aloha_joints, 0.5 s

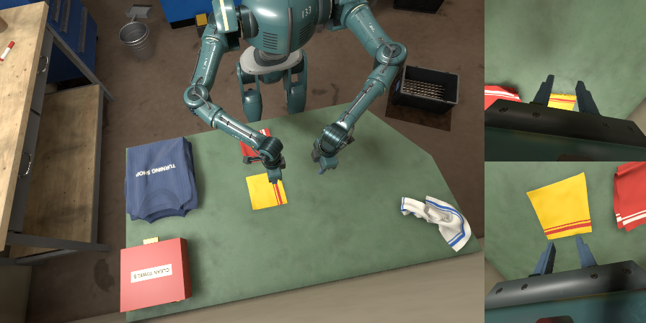R joints 82 28 -87 74 82 -82 -43, 572 -145 938, 9 5 -99, -100 2 -9, 38. L joints 93 11 -105 65 97 -73 -37, 569 35 940, 9 -5 -100, 100 -1 9, 41. Torso joints 422. Base. Camera 873 -245 1843, -39 -1 -92, 17 98 -8
[1.621, 0.190, -1.839, 1.140, 1.686, -1.265, -0.646, 0.38, 1.437, 0.491, -1.519, 1.297, 1.427, -1.427, -0.747, 0.35, 0.422, 0.000, 0.000, 0.000]

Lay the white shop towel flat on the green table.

[1.620, 0.188, -1.839, 1.136, 1.686, -1.266, -0.647, 0.38, 1.436, 0.491, -1.519, 1.294, 1.428, -1.426, -0.750, 0.35, 0.422, -0.001, 0.081, -0.002]
